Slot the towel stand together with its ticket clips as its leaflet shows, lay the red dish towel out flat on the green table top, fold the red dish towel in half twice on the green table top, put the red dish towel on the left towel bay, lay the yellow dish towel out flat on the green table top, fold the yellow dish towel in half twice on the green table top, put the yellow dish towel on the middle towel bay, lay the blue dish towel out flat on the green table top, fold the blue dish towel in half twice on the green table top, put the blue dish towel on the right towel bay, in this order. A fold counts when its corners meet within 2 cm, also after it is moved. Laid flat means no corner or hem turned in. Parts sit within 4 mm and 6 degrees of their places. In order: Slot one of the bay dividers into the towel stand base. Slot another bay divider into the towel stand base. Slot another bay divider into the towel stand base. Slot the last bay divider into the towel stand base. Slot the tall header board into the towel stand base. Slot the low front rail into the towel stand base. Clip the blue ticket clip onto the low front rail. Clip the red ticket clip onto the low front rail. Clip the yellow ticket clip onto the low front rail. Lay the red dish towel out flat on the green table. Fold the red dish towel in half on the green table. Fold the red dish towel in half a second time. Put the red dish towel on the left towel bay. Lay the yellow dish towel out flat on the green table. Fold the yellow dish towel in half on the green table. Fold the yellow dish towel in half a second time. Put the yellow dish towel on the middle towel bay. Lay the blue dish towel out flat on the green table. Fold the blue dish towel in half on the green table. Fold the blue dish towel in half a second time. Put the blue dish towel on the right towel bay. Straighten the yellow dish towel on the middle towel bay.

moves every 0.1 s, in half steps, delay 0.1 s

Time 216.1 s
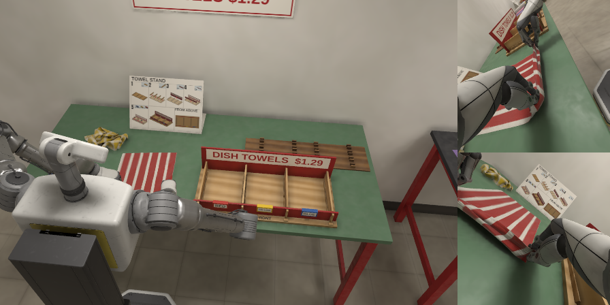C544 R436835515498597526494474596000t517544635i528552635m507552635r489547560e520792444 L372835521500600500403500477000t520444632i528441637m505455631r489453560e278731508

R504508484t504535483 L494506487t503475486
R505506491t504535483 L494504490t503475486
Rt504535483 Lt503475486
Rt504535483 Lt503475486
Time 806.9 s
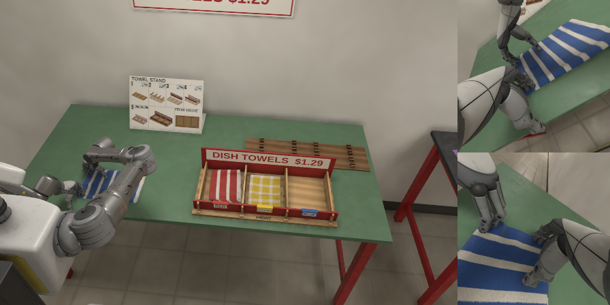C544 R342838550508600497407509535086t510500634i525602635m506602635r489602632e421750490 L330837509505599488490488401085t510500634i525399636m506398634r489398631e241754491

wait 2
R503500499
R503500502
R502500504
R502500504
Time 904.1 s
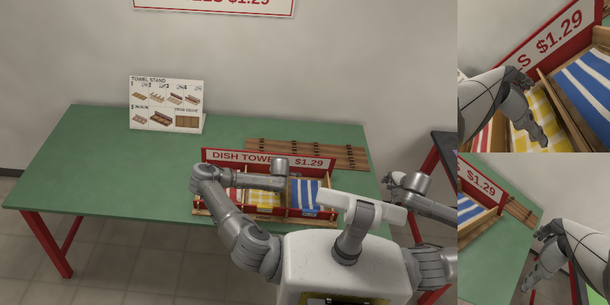C544 R674792487501600505511495599104t509490633i525612635m507613635r488613632e731745391 L566823527500600498490498401104t508519630i525393636m507393636r489392631e483752467

L498512499
hold
L499500497
hold
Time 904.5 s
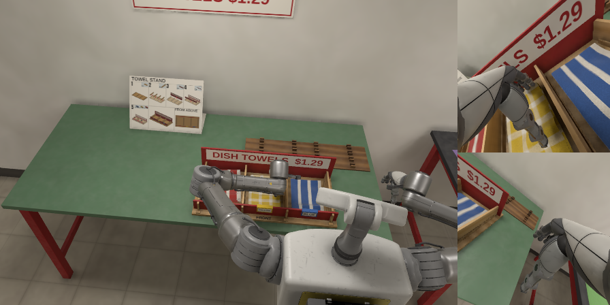C544 R674792487501600505511495599104t509490633i525612635m507613635r488613632e731745391 L565826527500600498490498401104t508519630i525393636m507393636r489392631e483754466

hold
Lt500497501
Lt499505498
Lt499508496
Lt499507497
Lt499506497
Lt499505497
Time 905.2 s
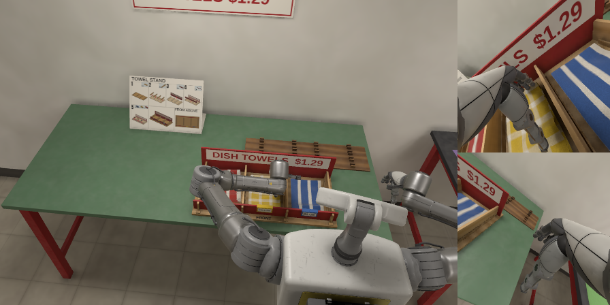C544 R674792487501600505511495599104t509490633i525612635m507613635r488613632e731745391 L566826527500600498490498401104t507525627i525393636m507393636r489392631e483754466

hold
hold
hold
L497502498
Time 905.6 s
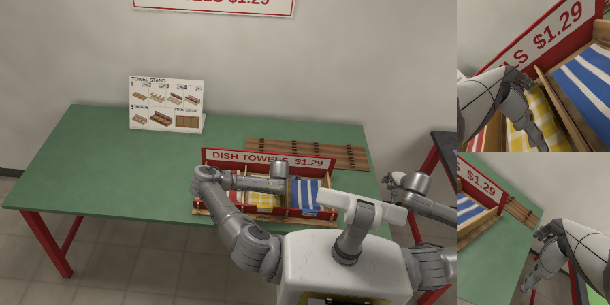C544 R674792487501600505511495599104t509490633i525612635m507613635r488613632e731745391 L566826527500600498490498401104t506530624i525393636m507393636r489392631e483754466

L498506499
L498510499
L498514499
L497514501
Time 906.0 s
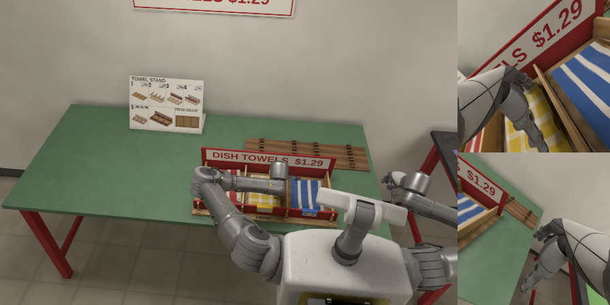C544 R674792487501600505511495599104t509490633i525612635m507613635r488613632e731745391 L566828527500600498490498401104t506530624i525393636m507393636r489392631e483755466

L497512501
L499510502
L499510502
L499510502
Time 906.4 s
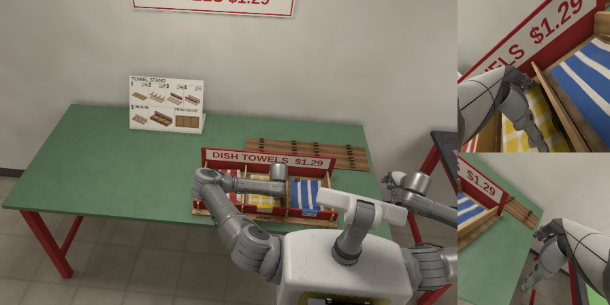C544 R674792487501600505511495599104t509490633i525612635m507613635r488613632e731745391 L566831528500600498490498401104t506530624i525393636m507393636r489392631e484757466

L499508502
L499508502
L499506502e508502502
L499506502e507496504
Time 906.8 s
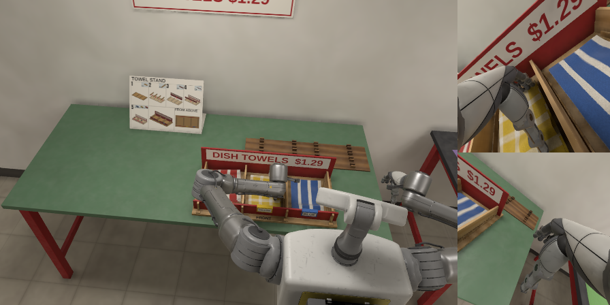C544 R674792487501600505511495599104t509490633i525612635m507613635r488613632e731745391 L566833529500600498490498401104t506530624i525393636m507393636r489392631e485759466

L498504503e507498504
Le506504501
L498502503
hold
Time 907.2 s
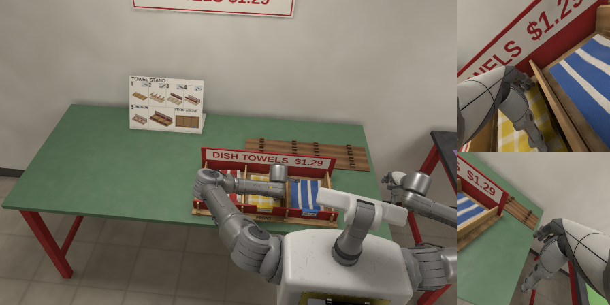C544 R674792486501600505511494599104t509490633i525612635m507613635r488613632e731745391 L566834530500600498490498401104t506530624i525393636m507393635r489392631e486758466

L498502503
L498502503
hold
L499502502
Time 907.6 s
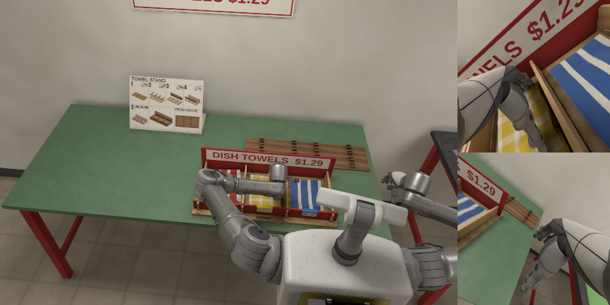C544 R674792486501600505511495599104t509490633i525612635m507613635r488613632e731745391 L566834531500600498490498401104t506530624i525393636m507394635r489392631e486758466

hold
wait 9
L499498497
L499492497
L498484496499502502500
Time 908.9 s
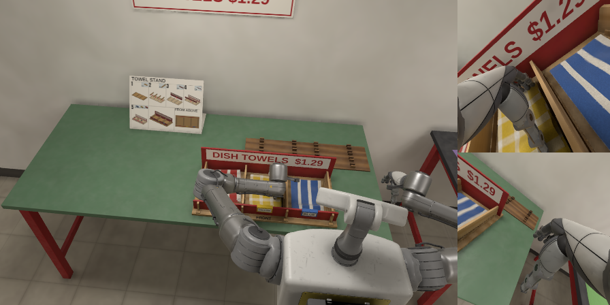C544 R674792486501600505511495599104t509490633i525612635m507613635r488613632e731745391 L566834531500600498490498401104t506530624i525393636m507394635r489392631e486758466

L498476496
L494468494
L490458490
L482444478
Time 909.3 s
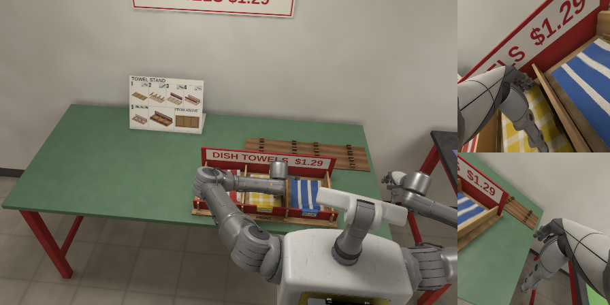C544 R674792487501600505511495599104t509490633i525612635m507613635r488613632e731745391 L566830531499600498489498401104t506530624i525393636m507393636r489392631e485756467

L477434468e465456496
L468434463e458452492
L465440461
L470454469
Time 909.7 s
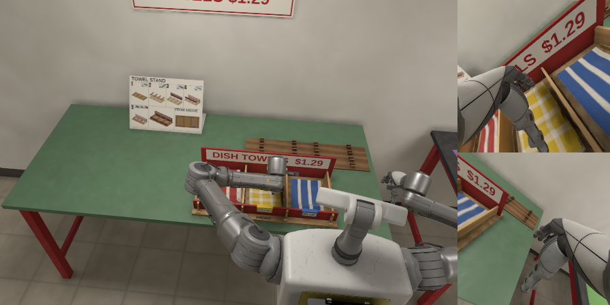C544 R674792487501600505511495599104t509490633i525612635m507613635r488613632e731745391 L561817525499600499489499401104t506530624i525393636m507393636r489392631e477747465

L480472479
L490486490
hold
L498498499
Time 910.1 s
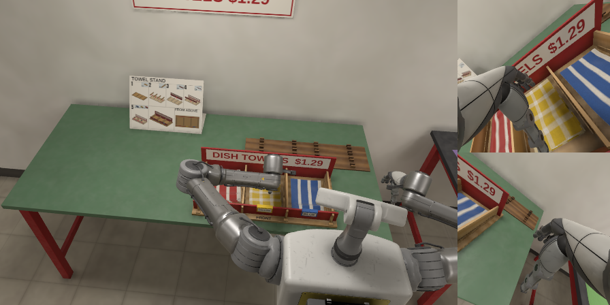C544 R674792486501600505511495599104t509490633i525612635m507613635r488613632e731745391 L557810520499600498489498401104t506530624i525393636m507393636r489392631e472743463

hold
Lt500502498m500493499r500494499
Lt500502499i500492498m499492499r499492498
Lm499492499r499492498
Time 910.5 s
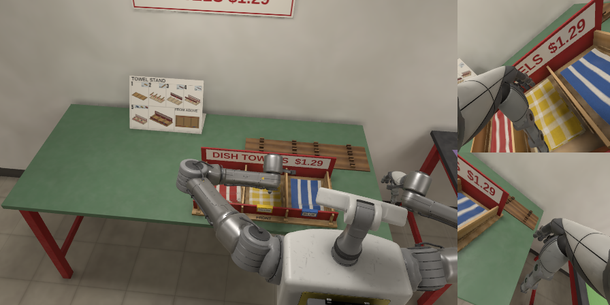C544 R674792487501600505511495599104t509490633i525612635m507613635r488613632e731745391 L557810520499600498489498401104t506531623i525393636m507390635r489389631e472743463

Li500492498m500493499r499493498
Li500495498m500494499
Li500495498m500495499
Li500495498m500497500r500498500
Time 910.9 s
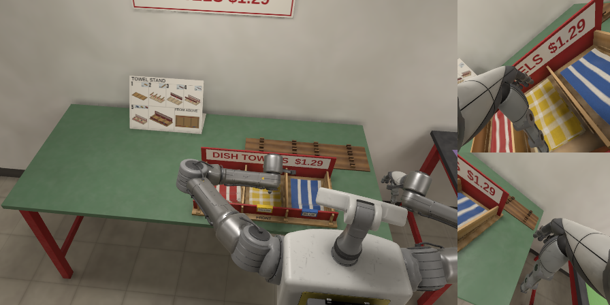C544 R674792487501600505511495599104t509490633i525612635m507613635r488613632e731745391 L557810520499600498489498401104t506529624i525383633m506381634r488381629e472743463

Li500498499m500497500r500498500
Li500499500r500498500
Li500499500m500498500r500498500
Li500499500m500498500
Li500499499
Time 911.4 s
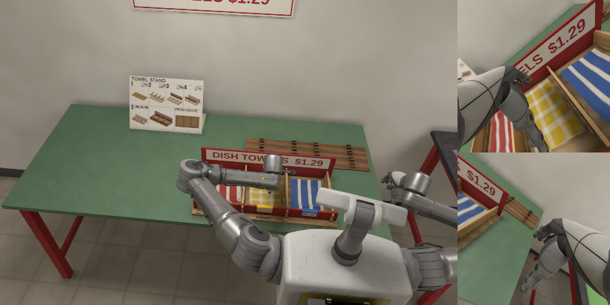C544 R674792487501600505511495599104t509490633i525612635m507613635r488613632e731745391 L557810520499600498489498401104t506529624i525379631m506377634r488378629e472743463

hold
L498500499
L505506503499500502500
L514514508500500504500i501497499
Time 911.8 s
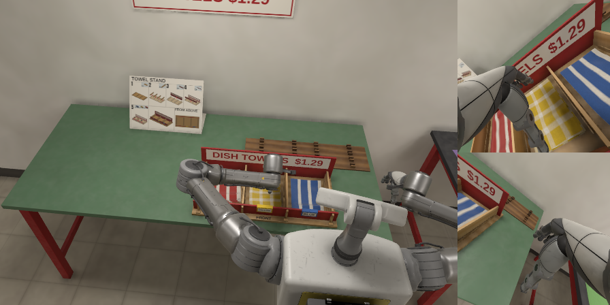C544 R674792487501600505511495599104t509490633i525612635m507613635r488613632e731745391 L557810520499600498489498401104t506529624i525382633m506376634r487377629e472743463

L525526517499500509500
L531536522500500512500
L529540521500500512500i500497499
L522538517500498507500e547520515
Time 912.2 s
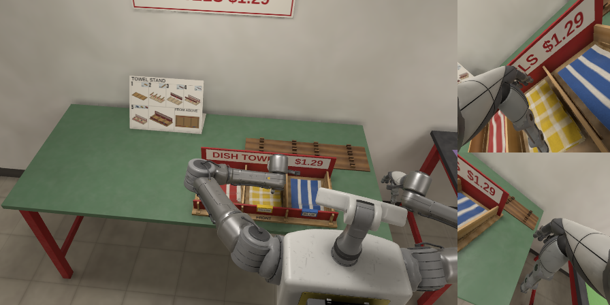C544 R674792487501600505511495599104t509490633i525612635m507613635r488613632e731745391 L561816524493600497489496401104t506529624i526380632m506376634r487377629e480746467

L515534511e532516509
L509528505502500501500e523520504
L502524504e512518500
L501520503
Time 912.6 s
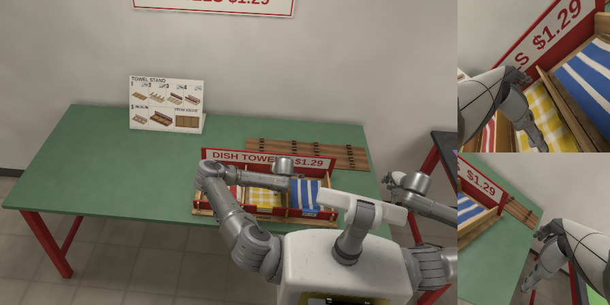C544 R674792487501600505511495599104t509490633i525612635m507613635r488613632e731745391 L565824527489599497490496401104t506529624i526379632m506376634r487377629e487750469

L500516500
L500514500
L498514499
L498512499
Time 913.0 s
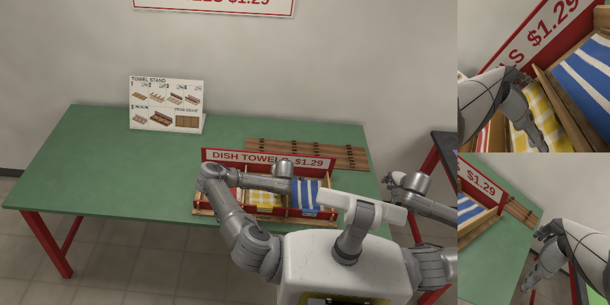C544 R674792487501600505511495599104t509490633i525612635m507613635r488613632e731745391 L566828528489599497490496401104t506529624i526379632m506376634r487377629e489753469

L498510499
L499510502
L499510502
L497508501
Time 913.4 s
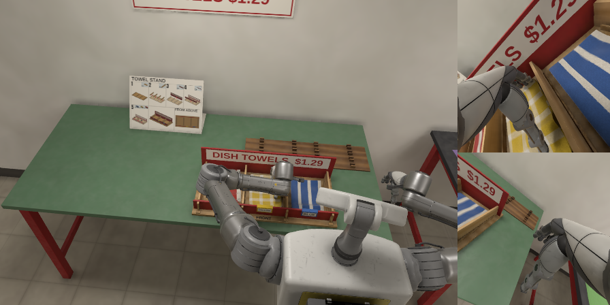C544 R674792487501600505511495599104t509490633i525612635m507613635r488613632e731745391 L566831528489599497490496401104t506529624i526379632m506376634r487377629e489755469

L497506501
L497506501
L498506499
L498506499
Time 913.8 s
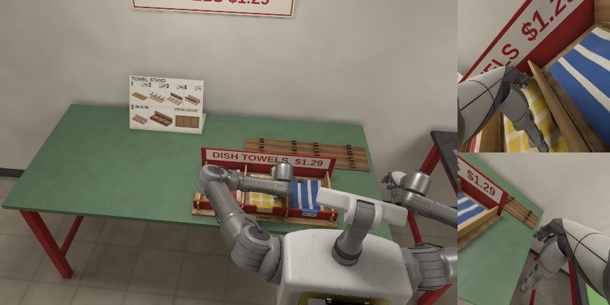C544 R674792487501600505511495599104t509490633i525612635m507613635r488613632e731745391 L566833529489599497490496401104t506529624i526379632m506376634r487377629e490756469

L499504502
hold
hold
hold
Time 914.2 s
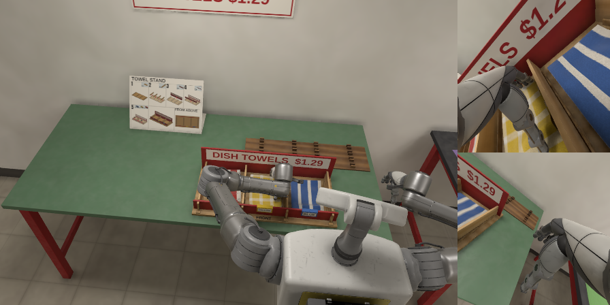C544 R674792487501600505511495599104t509490633i525612635m507613635r488613632e731745391 L566834530489599497490496401104t506529624i526379632m506376634r487377629e490757468

L498500496
L498502496
L497504498
L498504499
L498504499
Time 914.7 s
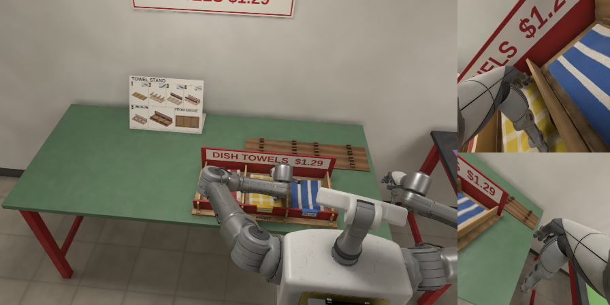C544 R674792487501600505511495599104t509490633i525612635m507613635r488613632e731745391 L566835529489599497490496401104t506529624i526379632m506376634r487377629e490757468

L498504496
L498506496
L497504498
hold
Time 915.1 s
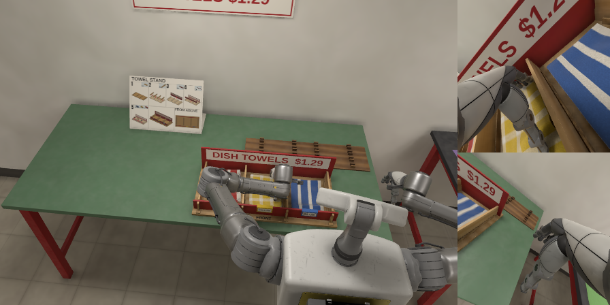C544 R674792486501600505511494599104t509490633i525612635m507613635r488613632e731745391 L566835529490599498490497401104t506529624i525379631m506375634r487377629e490758468

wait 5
L498500499
L498496499
L498490499
L497482498
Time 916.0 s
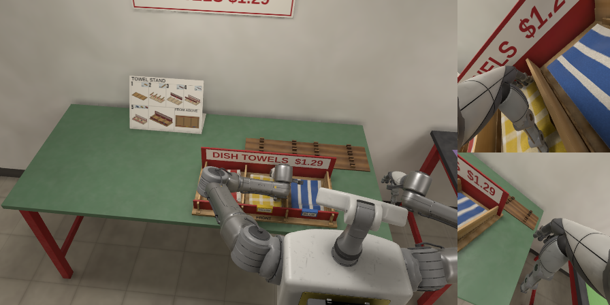C544 R674792487501600505511495599104t509490633i525612635m507613635r488613632e731745391 L566834529489599498490497401104t506530624i525379631m506375634r487377629e490758468

L498474496
L496470495
L492464493499500497500
L486456488500500493500
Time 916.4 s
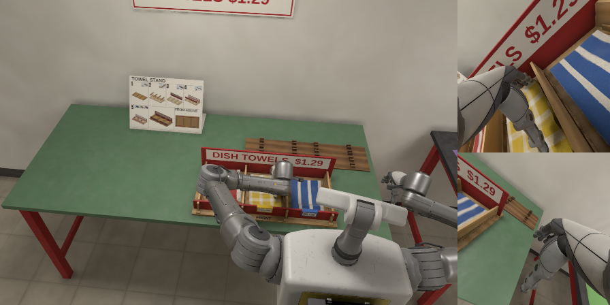C544 R674792487501600505511495599104t509490633i525612635m507613635r488613632e731745391 L565829529490599497490496401104t506530624i525379632m506375634r487377629e489755469

L478444478500500488500e455468490
L470438469501500487500
L466438467499500490500
L466448467499500495500
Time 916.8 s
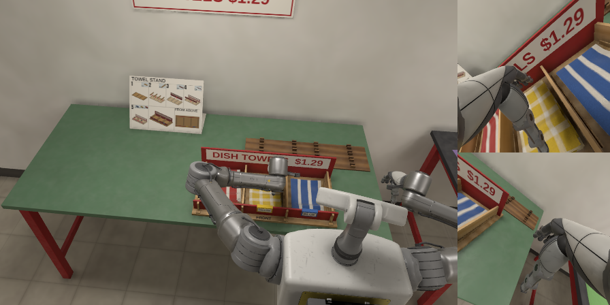C544 R674792487501600505511495599104t509490633i525612635m507613635r488613632e731745391 L561818524498600498490498401104t506530624i525379632m506375634r487377629e479749466

L474462473499500497500
L482476483
hold
L498496496
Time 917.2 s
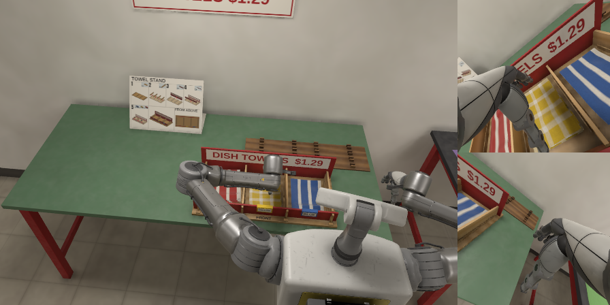C544 R674792486501600505511495599104t509490633i525612635m507613635r488613632e731745391 L557810519500600498490498401104t506530624i525379632m506375634r487377629e471744463

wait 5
L498500499
hold
hold
hold
L508506507501500503500
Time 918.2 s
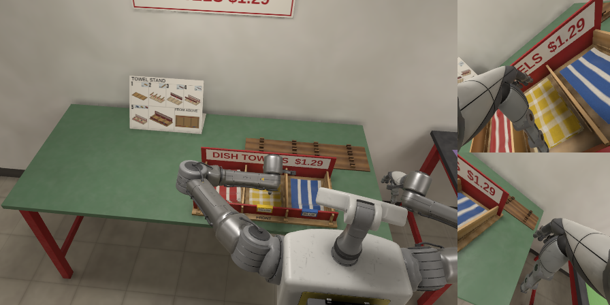C544 R674792487501600505511495599104t509490633i525612635m507613635r488613632e731745391 L557811519499600497490497401104t506530624i525379632m506375634r487377629e471744462

L517516514500500507500
L529530526500500512500
L535538532502500513500e566516529
L530538529501500510500
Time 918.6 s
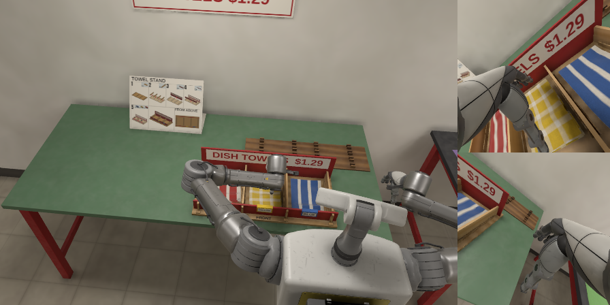C544 R674792486501600505511494599104t509490633i525612635m507613635r488613632e731745391 L560814523495600497490496401104t506530624i525379632m506375634r487377629e478746466

L521536519501500505500
L512532511
L507528508
L503524506
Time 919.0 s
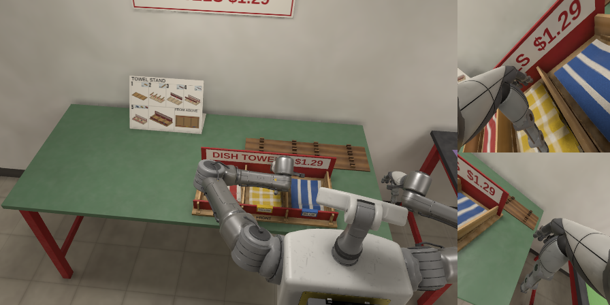C544 R674792487501600505511495599104t509490633i525612635m507613635r488613632e731745391 L565823528489599497490496401104t506530624i525379632m506375634r487377629e487750469

L501520503
L498516499
L499514497
L498512499
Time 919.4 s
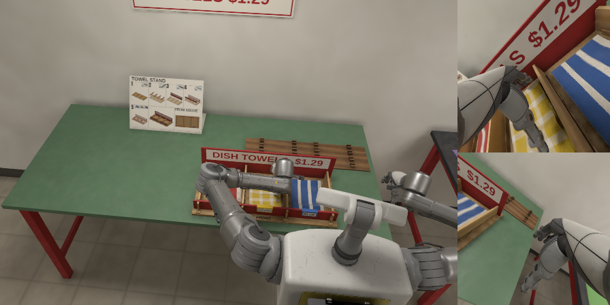C544 R674792487501600505511495599104t509490633i525612635m507613635r488613632e731745391 L566828529489599497490496401104t506530624i525379632m506375634r487377629e489754469

L498512499
L498512499
L498510499
L498508499
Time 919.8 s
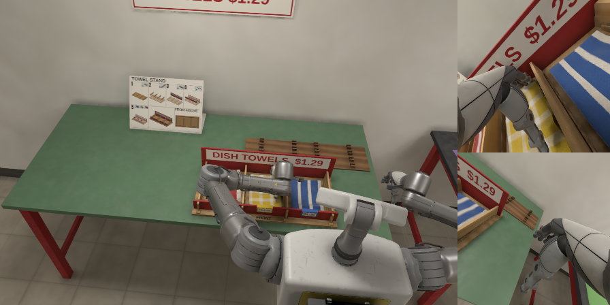C544 R674792487501600505511495599104t509490633i525612635m507613635r488613632e731745391 L566831529490599498490496401104t506530624i525379632m506375634r487377629e489756468

L497508498
L497510498
L497510498
L498506499
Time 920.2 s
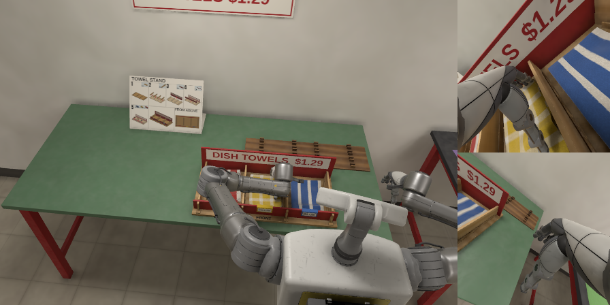C544 R674792487501600505511495599104t509490633i525612635m507613635r488613632e731745391 L566833529490599498490497401104t506530624i525379632m506375634r487377629e490757468

L499504497
L499504495e505496503
Le505496503
L498500496
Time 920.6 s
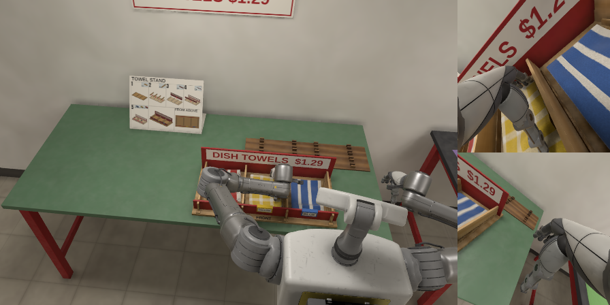C544 R674792487501600505511495599104t509490633i525612635m507613635r488613632e731745391 L566835529490599498490497401104t506530624i525379631m506375634r487377629e490757468

L499500495
L497500494
L497500494
L497500494
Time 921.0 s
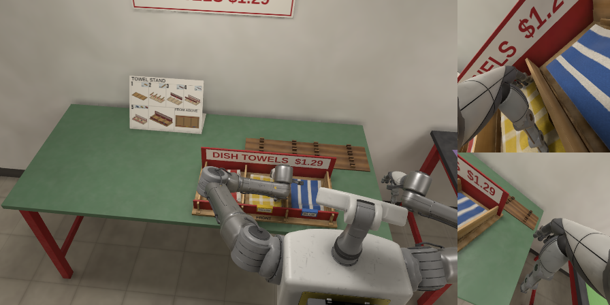C544 R674792487501600505511495599104t509490633i525612635m507613635r488613632e731745391 L566835528490599498490497401104t506530624i525379631m506375634r487377629e490757468

L497500494
hold
L498500496
hold
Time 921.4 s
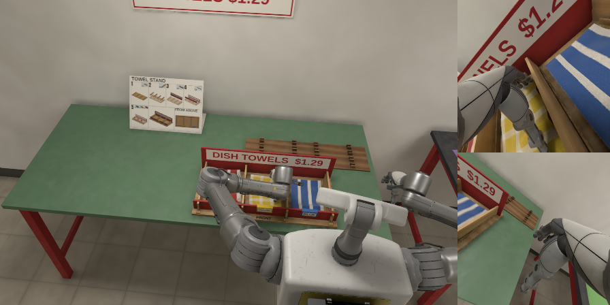C544 R674792487501600505511495599104t509490633i525612635m507613635r488613632e731745391 L566835528490599498490497401104t506530624i525378631m506375634r487377629e489758468

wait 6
L499496497
L498494496
L497490498
L498486499
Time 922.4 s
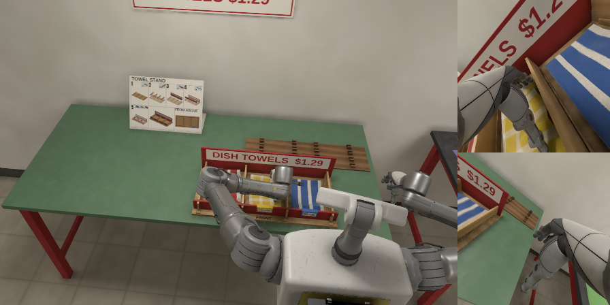C544 R674792487501600505511495599104t509490633i525612635m507613635r488613632e731745391 L566834527490599498490497401104t506530624i525379631m506375634r487377629e489757468

L498482499
L498480499
L497480498
L495478497
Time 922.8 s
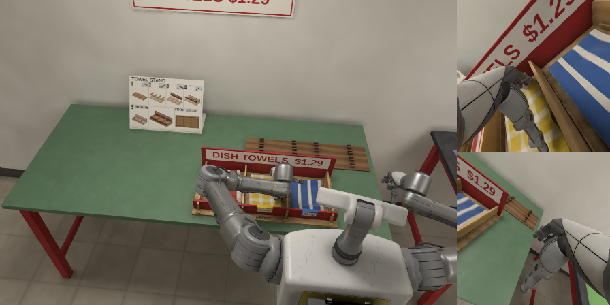C544 R674792487501600505511495599104t509490633i525612635m507613635r488613632e731745391 L566831527490599498490497401104t506530624i525379632m506375634r487377629e489756468

L492470493499500497500
L486458488500500493500
L475444479500500488500e455468490
L468436472501500487500
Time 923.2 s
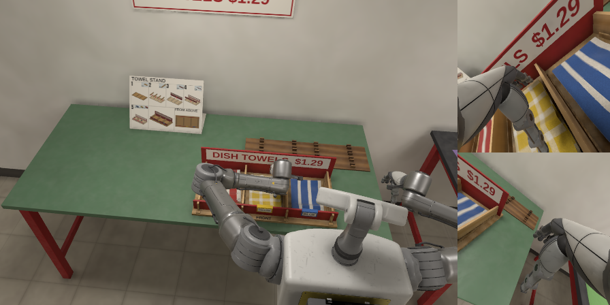C544 R674792487501600505511495599104t509490633i525612635m507613635r488613632e731745391 L564823526493600498490497401104t506530624i525379632m506375634r488377629e485753467

L463436467499500490500
L462444469499500495500
L470458476
L479474484
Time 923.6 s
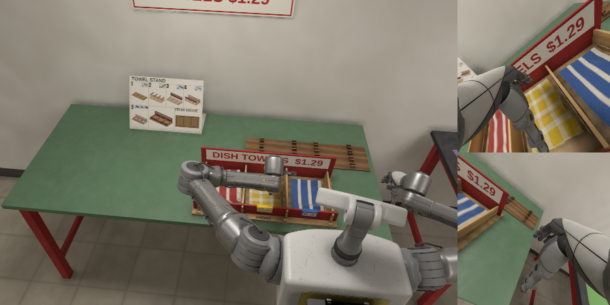C544 R674792486501600505511494599104t509490633i525612635m507613635r488613632e731745391 L557811519499600498490498401104t506530624i525379632m506375634r487377629e473745463

L490488490
hold
hold
hold
L488494498t502480509i499508503m500512501r501510503
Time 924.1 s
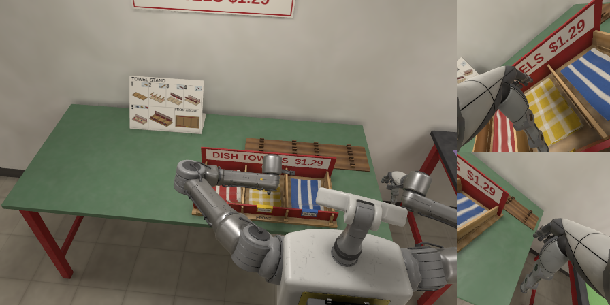C544 R674792487501600505511495599104t509490633i525612635m507613635r488613632e731745391 L555809518499600498490498401104t506530624i525379632m506375634r487377629e470743462

L472486496501500498500
L451476493503500499500r501508502e462474478
L434468490505500499500
L419462488
